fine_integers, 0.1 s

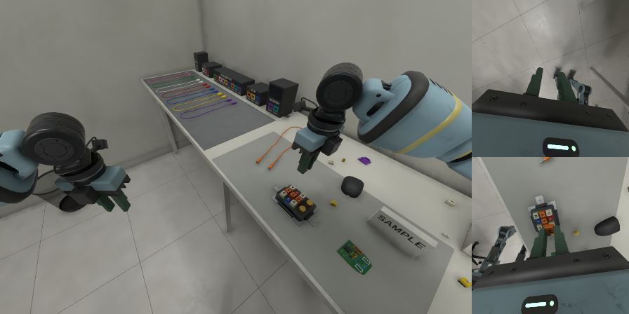R 524 -185 135, 0 1 -100, 57 -82 -1, 16. L 440 298 80, -1 0 -100, 0 -100 0, 30. Base. Head 0 43. Camera 215 0 458, 73 0 -68, 0 -100 0
52434,-18517,13474,-29847,-9351,-77,1575,44029,29816,8006,31376,4,-180,3000,0,0,0,-12,7510

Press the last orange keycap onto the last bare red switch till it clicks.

52426,-18515,13481,-29845,-9350,-75,1400,44026,29792,8021,31377,3,-176,3000,-8,1,1,-8,7500
